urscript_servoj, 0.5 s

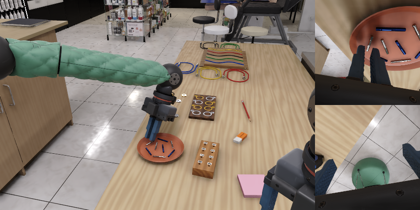R joints 90 38 -82 97 90 -97 59, 820 -144 207, 0 0 -100, 0 -100 0, 110. L joints 92 35 -112 55 116 -97 -153, 924 397 33, -44 -8 -89, 18 -98 0, 11. Torso joints 627. Camera 530 -210 547, 50 72 -48, 81 -58 -2
servoj([1.5668, 0.6662, -1.4379, 1.6902, 1.5745, -1.6974, 1.0242]) # right
rq_move(0) # right
servoj([1.6080, 0.6075, -1.9605, 0.9530, 2.0248, -1.6987, -2.6741]) # left
rq_move(230) # left
set_torso([0.627])

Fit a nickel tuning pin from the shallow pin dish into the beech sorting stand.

servoj([1.5675, 0.6680, -1.4367, 1.6922, 1.5749, -1.6983, 1.0250]) # right
servoj([1.5767, 0.5795, -1.9531, 0.8895, 2.0417, -1.7459, -2.7031]) # left
